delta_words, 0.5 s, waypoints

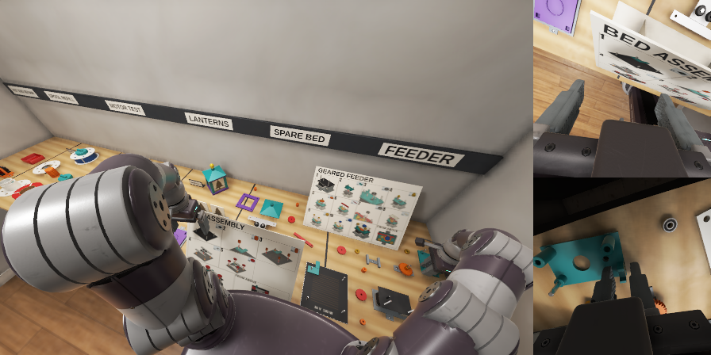R 640 757 265, 1 100 -1, -40 0 -92, 22. L -245 508 303, -1 100 1, 100 1 -9, 94. Base. Camera 1581, 0 69 73, 100 0 0

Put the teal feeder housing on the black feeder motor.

R down 3 away 1 ccw 1 close 22 L right 0 tipaway 0 B500500500
